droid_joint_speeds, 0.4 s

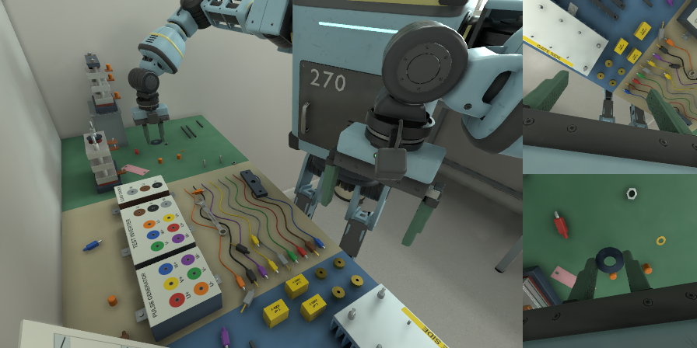R joints 35 97 -64 100 90 -51 115, 260 -596 66, 0 0 -100, -94 35 0, 37. L joints 95 44 -78 117 -90 99 -107, 393 180 268, 0 0 -100, 0 -100 0, 110. Torso joints 507. Base. Camera 717 234 529, -66 -50 -56, -62 78 4

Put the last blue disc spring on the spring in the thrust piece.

[0.31, -0.30, 0.50, -0.24, -0.08, -0.82, 0.00, 1.00, 0.00, 0.00, 0.00, 0.00, 0.00, 0.00, 0.00, 0.00, 0.000, 0.000, 0.000, 0.000]
